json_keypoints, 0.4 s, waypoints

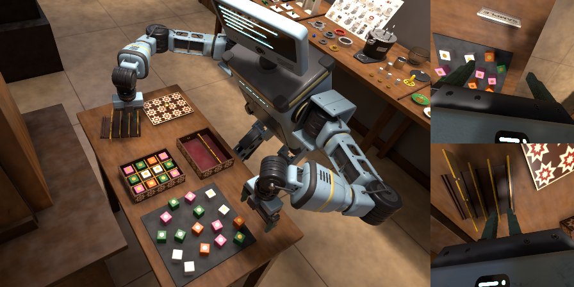R 568 -261 74, -1 1 -100, -94 34 1, 21. L 435 362 144, 0 -1 -100, 2 100 -1, 110. Base. Camera 880 624 968, -45 -50 -74, -82 57 11
{"right": {"points": [569.2, -261.6, 193.8, 587.3, -268.1, 73.5, 548.8, -253.9, 74.0]}, "left": {"points": [434.8, 363.3, 263.9, 436.1, 427.4, 143.5, 433.4, 297.4, 144.4]}, "base": [0.0, 0.0, 0.000]}

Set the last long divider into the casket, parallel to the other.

{"right": {"points": [629.1, -329.2, 192.3, 646.4, -338.5, 72.1, 609.4, -320.9, 72.4]}, "left": {"points": [435.0, 363.3, 263.9, 436.2, 427.4, 143.4, 433.6, 297.4, 144.4]}}
